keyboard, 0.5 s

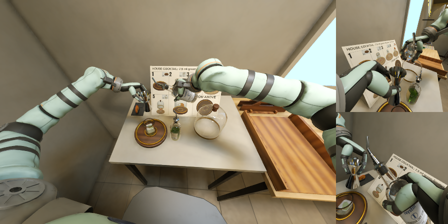R 24 324 381, -39 92 -1, -16 -6 99, 21, tips 12 20 102, 17 55 103, 4 50 103. L -108 338 378, 60 64 -49, -64 1 -77, 7, tips 13 -26 104, 13 -52 105, 6 -38 53. Base. Head 13 43. Camera 565, -1 75 67, 100 2 0

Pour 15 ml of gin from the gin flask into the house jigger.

R> a18 f29 w7 l5 x15 L> x7
